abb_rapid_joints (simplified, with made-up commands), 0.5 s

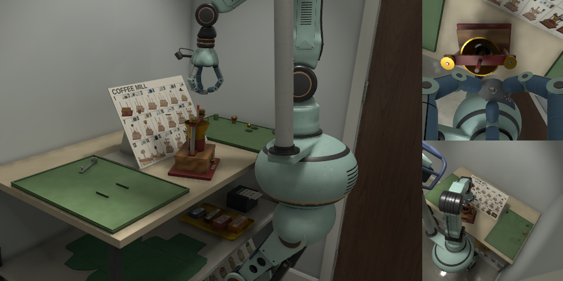R joints -27 -10 132 -5 51 126, 261 128 275, 1 0 -100, -11 -99 0, 31, tips 0 -24 133, 20 11 133, -20 11 133. Torso joints 287. Base. Camera -533 1267 563, 52 -79 -32, -82 -56 6
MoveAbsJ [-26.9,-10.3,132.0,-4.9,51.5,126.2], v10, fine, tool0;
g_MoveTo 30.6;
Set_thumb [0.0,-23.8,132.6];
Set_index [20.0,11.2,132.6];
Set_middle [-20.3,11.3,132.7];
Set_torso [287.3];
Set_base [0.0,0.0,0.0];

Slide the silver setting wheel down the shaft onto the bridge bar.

MoveAbsJ [-30.9,-7.3,131.9,-4.5,48.8,130.0], v80, fine, tool0;
g_MoveTo 15.7;
Set_thumb [0.0,-19.2,130.0];
Set_index [12.6,7.2,128.3];
Set_middle [-12.6,7.1,128.3];
Set_base [0.0,-0.1,0.0];
